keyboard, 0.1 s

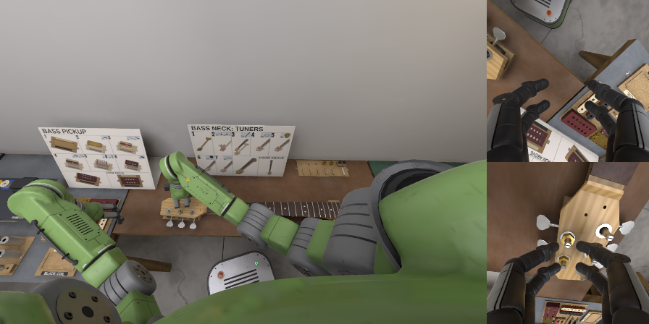R -259 713 275, -20 98 -5, 23 0 -97, 23, tips 19 -19 146, 18 20 146, -18 19 146, -18 -19 146. L -491 659 156, 0 100 0, -78 0 -63, 55, tips 19 36 147, 18 -36 147, -18 -36 147, -18 35 147. Base. Head -16 57. Camera 793, 0 84 54, 100 0 0

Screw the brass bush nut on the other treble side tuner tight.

R> d2 s2 q12 L> x1
